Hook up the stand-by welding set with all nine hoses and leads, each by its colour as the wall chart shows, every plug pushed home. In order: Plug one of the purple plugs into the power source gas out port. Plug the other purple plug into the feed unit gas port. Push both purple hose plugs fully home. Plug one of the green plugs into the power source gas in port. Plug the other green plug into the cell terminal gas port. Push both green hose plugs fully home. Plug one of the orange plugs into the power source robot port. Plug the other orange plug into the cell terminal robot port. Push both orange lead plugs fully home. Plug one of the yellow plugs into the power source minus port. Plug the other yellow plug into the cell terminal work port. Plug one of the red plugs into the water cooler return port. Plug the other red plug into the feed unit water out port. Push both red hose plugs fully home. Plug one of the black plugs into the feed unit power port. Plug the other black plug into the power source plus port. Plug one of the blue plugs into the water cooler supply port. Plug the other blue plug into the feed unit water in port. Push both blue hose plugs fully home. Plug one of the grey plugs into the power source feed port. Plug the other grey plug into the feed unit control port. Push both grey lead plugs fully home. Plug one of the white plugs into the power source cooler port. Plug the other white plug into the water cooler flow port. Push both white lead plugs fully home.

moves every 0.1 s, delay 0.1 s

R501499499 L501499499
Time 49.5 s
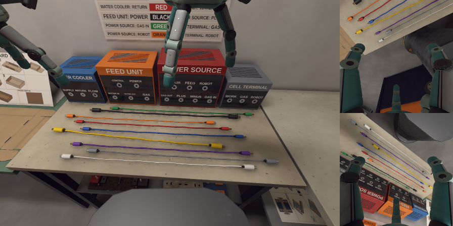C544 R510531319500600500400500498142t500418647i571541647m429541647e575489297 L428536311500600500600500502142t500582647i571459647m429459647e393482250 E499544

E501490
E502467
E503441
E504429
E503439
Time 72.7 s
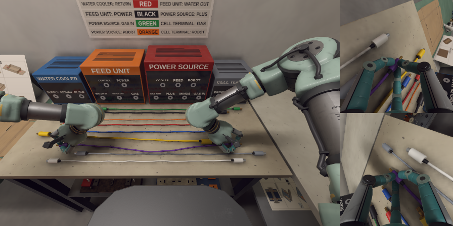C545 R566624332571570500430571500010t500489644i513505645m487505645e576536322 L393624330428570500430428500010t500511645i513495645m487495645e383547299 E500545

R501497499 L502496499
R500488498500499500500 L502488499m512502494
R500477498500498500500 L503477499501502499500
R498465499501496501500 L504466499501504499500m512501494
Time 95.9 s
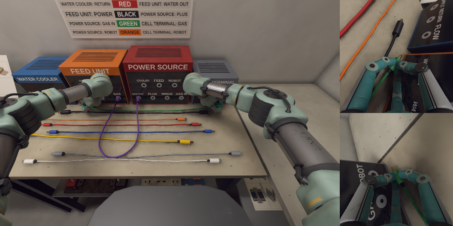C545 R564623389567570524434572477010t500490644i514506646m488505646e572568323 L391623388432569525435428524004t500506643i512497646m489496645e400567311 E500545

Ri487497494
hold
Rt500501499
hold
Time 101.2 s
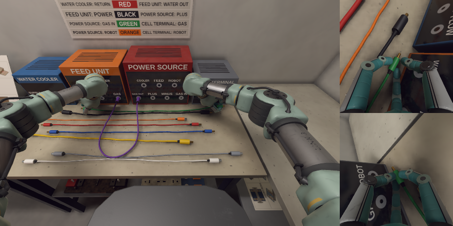C545 R564623389567570524434571477010t500490645i514506646m488506646e571568323 L390628389441576526431435532021t500520647i517492646m484492646e398569309 E500545

L499502498t500495500
Lt500495500i499499500m500499500
Lt500498499i496500499m503500499
Lt500496498i492502497m508502497
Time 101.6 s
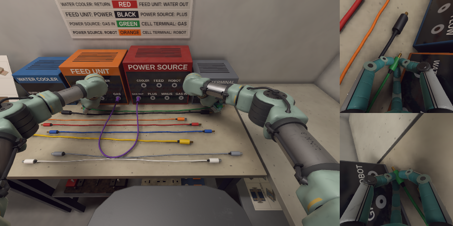C545 R564623389567570524434571477010t500490645i514506646m488506646e571568323 L390628389441576526431435532014t500514647i515494647m485494646e397569309 E500545

Lt500493496i488505494m512505495
Lt500492496i487505494m513505494
L499500498
L500497498501500501500
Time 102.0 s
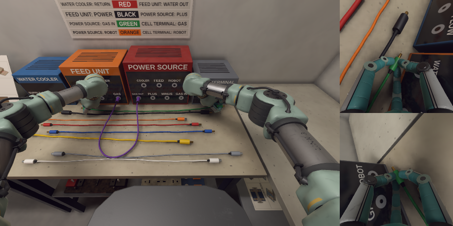C545 R564623389567570524434571477010t500490645i514506646m488506646e571568323 L390628389441576526431435532011t500512645i514495646m487495646e397569309 E500545

L500494497502500502500e501496502
L501491497502500504500
L502488497503500506500
L503486497503500506500
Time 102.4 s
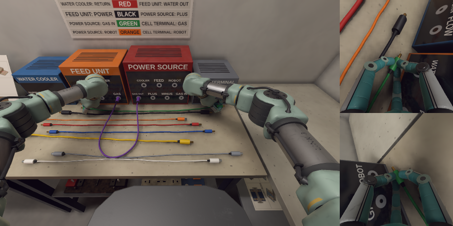C545 R564623389567570524434572477010t500490645i514506646m488506646e572568323 L390627388439575527432433531009t500509644i514495646m487495646e397568309 E500545

L504486497503500506500
L503488497
hold
hold
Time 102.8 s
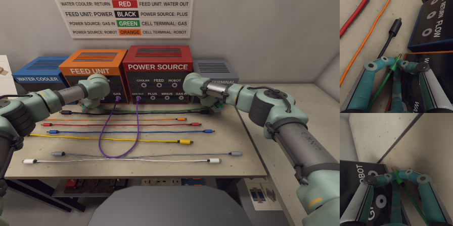C545 R564623389567570524434572477010t500490645i514506646m488506646e572568323 L391623388435570529436429529009t500509644i514495646m487494646e397566309 E500545

hold
hold
R500489493501499498500 L502489494501501502500
R500479488501498497500 L502479488502502503500
R499468481502497496500 L502469481503503504500
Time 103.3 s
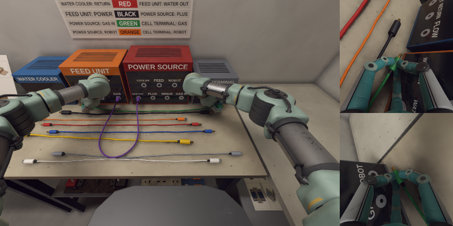C545 R564621387568569525435573477010t500490645i514506646m488506646e573567322 L391621387434569530437428529009t500509644i514495646m487494646e396565308 E500545

R499462475502496496500 L503463474503503504500
R498459466503495496500 L503460467503504504500
R498458458503495496500 L504459460503504504500
R498461449502494497500e520441494 L503462453502505503500i487504494
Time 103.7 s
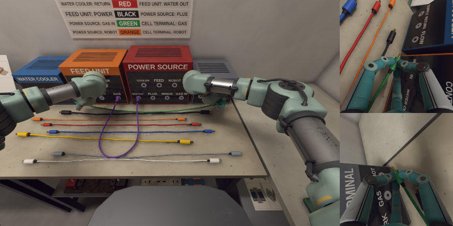C545 R564610379569565530439576476010t500490645i514506646m488506646e580557322 L392610379433565535441424529009t500509644i514495646m487494646e388560303 E500545

R498464442501494498500 L503465447502505502500
R499471434500495500500 L503472442501506500500
R500477429500495501500 L503478439500506499500t500497499i488505494
R501481430499495502500 L505482440499506498500i488506494
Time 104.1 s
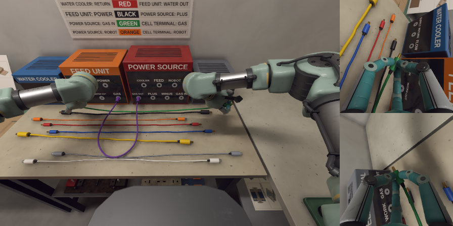C545 R562600362568564536442577473010t500490645i514507646m488506646e585538319 L393601363435564541444423531009t500508644i513494646m486495646e378555293 E500545

R501483434499494503500e512464487 L509484444499506498500
R501483445499492503500e513474488 L517485453499508497500m513504494
R501484456499490503500e515481488 L525484463499510497500
R500483472500487504500 L535483475499512496500
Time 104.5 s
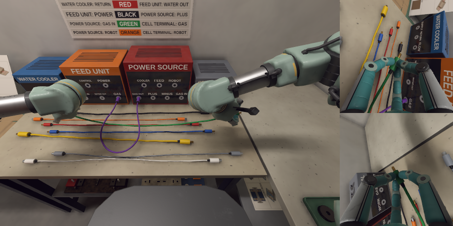C545 R562596346564565541442575469010t500490645i514507646m488506646e588529316 L396597349439565545445424535009t500509644i514495647m487495646e373552287 E500545

R500483485500485504500 L545482487499514496500
R499482499500483505500 L555480498500516495500
R500482509500481505500 L563479506500517495500
R500482517500480505500 L568478510500518495500
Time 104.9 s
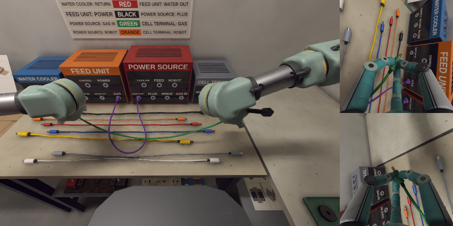C545 R561590342552569551445572458010t500490645i514506646m488506646e598527311 L412591346451568554448427544009t500509644i514495647m487494646e375546290 E500545

R500481521501479505500 L570479511500519495500
R500481521501479505500e539542485 L571478511500520495500
R500480520502479505500e534546485 L571479510500520495500
R501481517502479505500m514497493e532544483 L572479508500520495500
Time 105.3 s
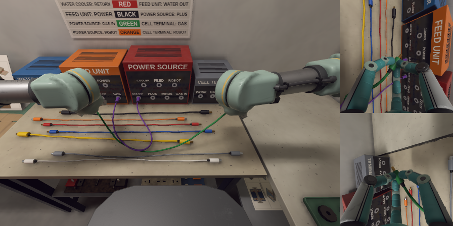C545 R560586348537571560451570448010t500490645i514506646m488506646e606535308 L430586350464570562453430553009t500509644i514496647m488494646e382543297 E500545

R501482515502480504500e527541484 L572481505501519495500i486503493m511506494
R501483512502480504500 L573482503501519495500
R500484509502480504500 L573483502501519495500
R500485506503481504500 L573485501501518496500
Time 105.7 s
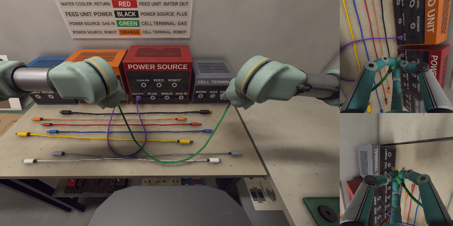C545 R560581353520571567459568439010t500490645i514506646m488506646e615546303 L453580352481571567461431562009t500509644i514496647m488494646e393540306 E500545

R499486504503481503500 L573487500502518496500i486503494
R499488502503481503500e516526483 L573489499502517496500e547508526
R499488500503481503500e514526483 L574490499502517496500
R499489500503482503500e515522482 L574491500502517496500
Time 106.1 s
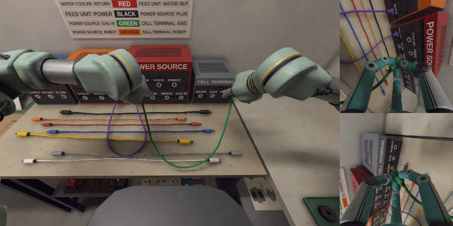C545 R559577355504570571469569434010t500490645i514506646m488506646e621554298 L475577353496571571471432567009t500509644i514496647m488494646e406539314 E500545

R499490500503482503500e515519481 L573492501502517496500
R499492502503483503500e512516483 L569494503502516496500i486502493m511506494
R498496504502484503500 L564498506502515497500
R498502508502486502500 L556505510502513497500
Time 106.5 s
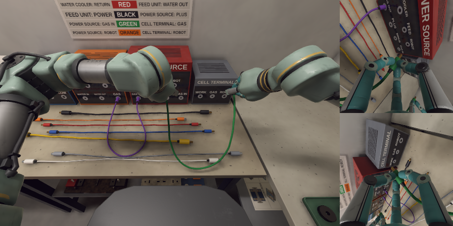C545 R558575356488568572480570431010t500490645i514506646m488506645e626560292 L498575354511569571480431570009t500509644i514496647m487495646e421543321 E500545

R498509512502488502500i485498493 L546511514502511498500
R498518517502491501500 L535520518501508498500m511505494
R498526521501494501500 L524528522501506498500
R498534525m513496493 L514536526
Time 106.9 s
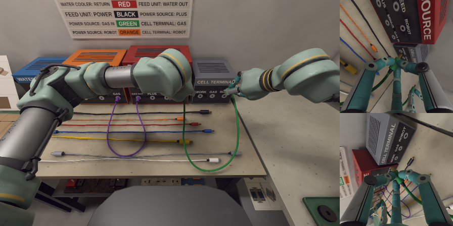C545 R558578360478567571487570430010t500490645i514506646m488506645e627566288 L512579359520568570487431571008t500509644i514495647m487495646e432552324 E500545

R498539529 L506542530
R498543531 L501545532
R499545532 L499547533
R499545532 L498548533
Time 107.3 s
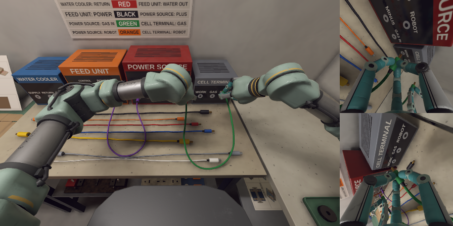C545 R557590369476567571488570430010t500490645i514506646m488506645e625574289 L515592368523568570488431571008t500509644i514495647m487495646e434565324 E500545

R499545532 L498548532
R499543531 L498545531
R499540528 L499541528
R499533524e483524505 L499535524
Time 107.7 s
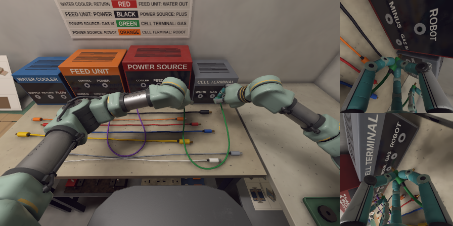C545 R557604379476567571488570430010t500490645i514506646m488506645e621583290 L515606379523568570488431571008t500509644i514495647m487495646e434576321 E500545

R499527519 L499529520
R499520514 L498521514
R499514510 L498514510m511504494
R499508505i485499494 L499508505
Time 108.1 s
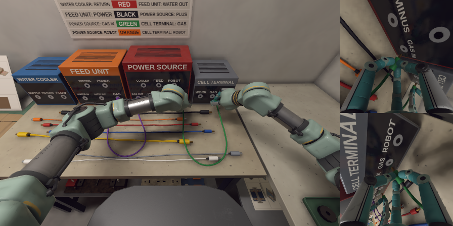C545 R557614386476567571488570430010t500490645i514506646m488506645e616590292 L515616385523568570488431571008t500509644i514495647m487495646e436582320 E500545

hold
Lm511504495
hold
Ri485498493
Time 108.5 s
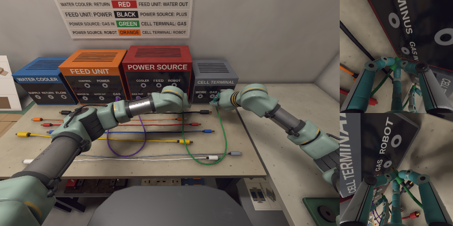C545 R557615386476566571488570430010t500490645i515506646m489506645e615590292 L515618386523568570488431571008t500509644i514495647m487495646e436583320 E500545

Lt500497498
hold
hold
R498498500 L498498499
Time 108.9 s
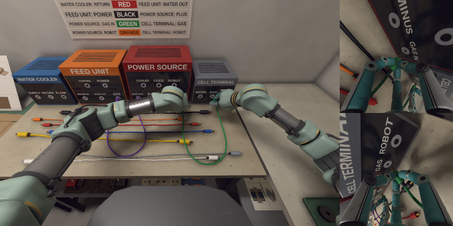C545 R557615386476566571488570430010t500490645i515506646m489506645e615590292 L515618386523568570488431571008t500508644i513495646m487495646e436583320 E500545

R497498500 L497498499
hold
hold
Lm512504494
hold
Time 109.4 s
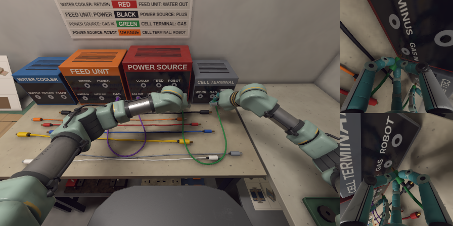C545 R557615387476566571488570430010t500490645i515506646m489506645e615590292 L515618386523568570488431571008t500508644i513495646m487495646e436583320 E500545

hold
R499497502501498500500 L499498502501501500500
R499497506501497500500 L499497505501503500500
R499497509501497500500 L499497509502503500500
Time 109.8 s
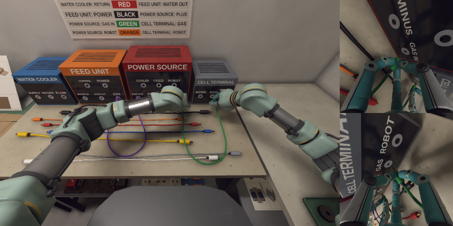C545 R557615387475566571489571430010t500490645i515506646m489506645e615590292 L515618387523567570488430571008t500508644i514495646m487495646e435583320 E500545

R498498511501497500500m512496494 L499497511502503500500
R498499510 L499497510
R499499509 L499497509t500498499
R499498507 L499498507
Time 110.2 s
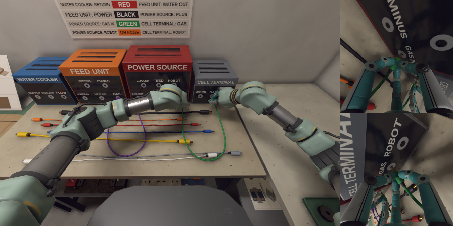C545 R557615391473566571491571430010t500490645i514506646m488506645e614590293 L515617390525566570490429570008t500508644i514495646m487495646e435582320 E500545

R500498505 L499498505
R499498503
hold
Rt501500500
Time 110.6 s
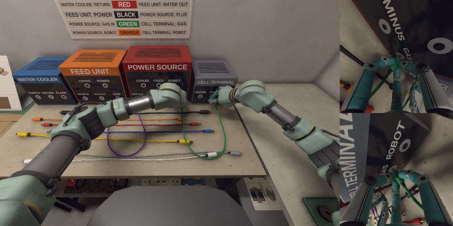C545 R557615393473566571491571430010t500490645i514506646m488506645e613590295 L515617392525566570490429570008t500508644i513495646m487494646e436581321 E500545

Rt501500500 L499499501
Rt501500500 L499499501
Rt501500500
R499498501t501502499i481495490m515495492 Lt500496498i484505491m515506492
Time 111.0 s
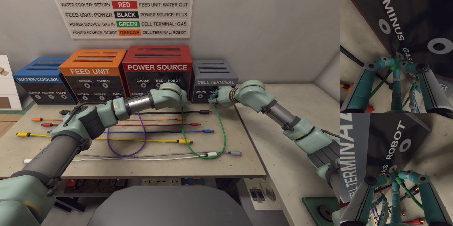C545 R557615393473566571491571430010t500490645i514506646m488506645e613590295 L515617392525566570490429570008t500508644i513495646m487494646e436581321 E500545

R499498504t501509495i475491484m523491485 L498499504t500490495i476510485m522510486
R499498506t501509496i479491487m520492488 L498499506t500491495i479509487m519509488
R499498504t500502499i492497497m507497497 L498499504500500500500t500497499i493503497m507503497
R499499501t500497501i501501500m499500500 L499499501t500502500i501500500m499500500
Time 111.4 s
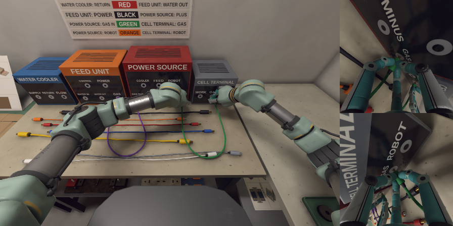C545 R557615394473566571491571430008t500492644i514506645m489506645e612590296 L515617393525566571490429570007t500507643i513495646m488495646e436581321 E500545

R499499498t500495501i502502500m498501500 L499499498t500504500i502499500m498499500
R499499496501501500500t500494501i503502500m497502500 L499499496t500505501i503498500m497498500
R498501491504504500500t500495501i503502500m497502500 L500501491504496499500t500506501i503498500m496498500e503513496
R498503485507509501500t500497500 L500504485507491499500t500507502i503497500m496497500
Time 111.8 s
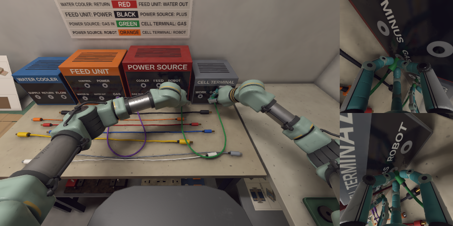C545 R557615393474565571490572431017t500486645i517508646m485508645e613590294 L515617392525566571490429570015t500512644i517493647m485493646e436582320 E500545

R498506480510512501500t500497500i501501500 L501507480510488499500t500507502i501497500m498497501
R498507479510513501500t500496501i499501501m499501501 L501507480511486499500t500506502
R498505484508510501500t500496502m499501501 L501505485509489499500
Rt500497501m499501501
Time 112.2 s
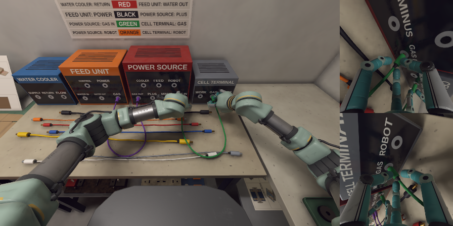C545 R557617388483558580481578440022t500482646i518509647m484509646e613597290 L515620387516558580481423560024t500519646i518490647m482490647e439590317 E500545

Rt500498500 Lt500501501
R499499498501501500500t500504500i496498500m503498500 Lt500497501i496502500m504502500
Ri495498500m504498500 Lt500496500i495502500m505503500
R499498499t500499500i495498500m504498500 Lt500500499i495502500m505503500
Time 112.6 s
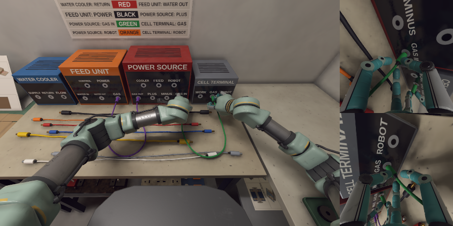C545 R557617387484556581480579442021t500481647i516509647m484509647e613599289 L515620387514556581479421558022t500519647i516491647m484491647e440591317 E500545

Ri495497500m504498500 Li495503500m505503500
Ri495497500m504498500 Lt500502500i495503500m505503500
Rt500501500i498499499m502499500 Lt500498499i498502498m503502498
Rt500507498i494496496m506497497 Lt500490497i491505494m510506494
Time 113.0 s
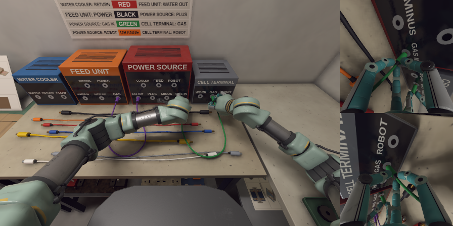C545 R557617387484556581480579442014t500480646i510506647m489506647e613599289 L515620387514556581479421558012t500520646i510494647m490494647e440591317 E500545

Rt500514495i486492490m514492491 Lt500483493i483510488m517510488
Ri486492491 Li484509490
R499497500t500510496i488493493m510494494 L498497500i484509490
R500495502t500511495i486492492m512493493 L498496502t500485493i482510488m518510488
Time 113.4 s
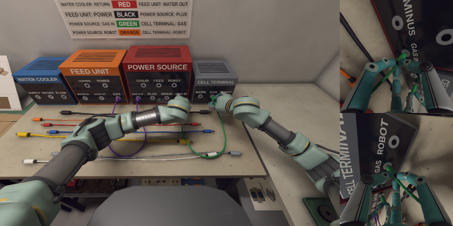C545 R557617387484556582480579442008t500483646i509505645m492505645e613599289 L515620387514556582479421558008t500516646i509495645m492496645e440591317 E500545

R500495505t500514493i484491489m515492490 L498495506t500483491i480511485m520511485
R500496509 L498496509t500483491i479512485
R499498512t500515492i482489487m517490488 L498497512t500482490i478513484m522513484
R499499514t500516492i479488486m519489487 L498499514
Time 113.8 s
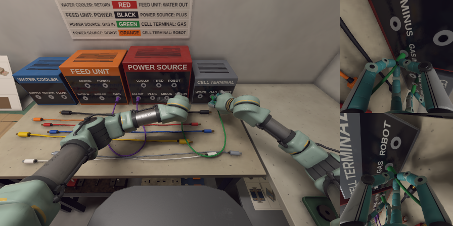C545 R557616389484556582480579442007t500485645i508506645m492505645e613598290 L515619389514556581479421558007t500514645i509495645m492495645e440590318 E500545

R499499514t500517491i477486484m521487485 L498499515
R500499514 L497500515
R500499514 L497499514
R500498511 L497499511
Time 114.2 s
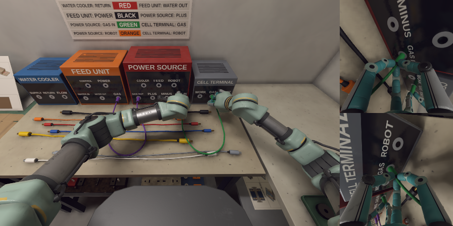C544 R557616392484556581480579442007t500488644i508507645m492507645e611598293 L515619392514557581479422559006t500512644i509493645m492494645e441589320 E500545

R500497511 L497498511
L497498512
hold
hold
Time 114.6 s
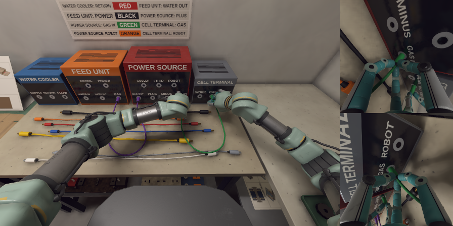C544 R557616393484556581480579441007t500489644i508508645m492508645e611597294 L515619392515557581479422559006t500511644i509493645m492493645e441589320 E500545

hold
R500498505 L497498505
R500498500t500513493 L497498501t500487493i478515484m521515484
R500498498t500507496i485488489m514489490 L497499499t500492496i485511490m514511490
Rt500497500i499497497m500497498 Lt500503501i499503498m500502498
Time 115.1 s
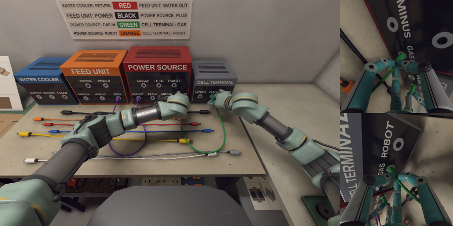C544 R557616392484556581480579442007t500489644i508508645m492508645e611597293 L515619391514557581479422559006t500512644i509493645m492493645e441589319 E500545

R499497499t500490502i510503501m490503501 L497498499t500510502i509497501m490496501
R500497498t500490502i512504501m488504502 L497498499t500510502i511495502m488495502
R500496496t500490503i512504503m488505503 L497497497t500510502i512495502m487495502
R500495493t500496501i506503501m495503501 L498495493t500504501i505497501m494497501
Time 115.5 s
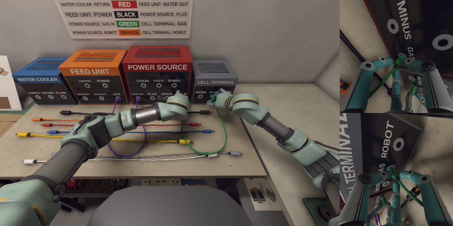C545 R557616390484556581480579442027t500478646i518510646m482511646e612597290 L515619389514557581479421558027t500522646i519489646m482489646e440590317 E500545

R501492490t500500501i501501500m499501500 L498492489t500501500m498499500
R502490487t500501500i499500500 L497489487t500499500m501500500
R506484484 L492484484m501501500
R510479483 L488479483
